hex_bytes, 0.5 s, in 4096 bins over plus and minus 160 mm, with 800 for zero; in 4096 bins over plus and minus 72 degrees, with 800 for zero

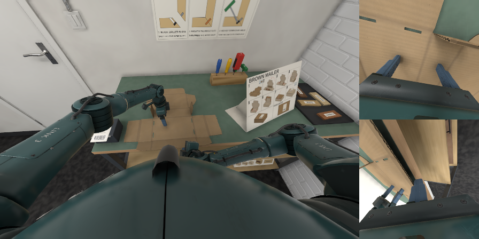R 23 567 260, -25 76 60, -10 60 -80, 0. L -91 571 472, 11 99 1, -8 0 100, 93. Base. Head -4 51. Camera 587, 0 78 63, 100 0 0

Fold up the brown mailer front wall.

79857F7AA5F78457D8FFF80080080080080080025D800800800800800
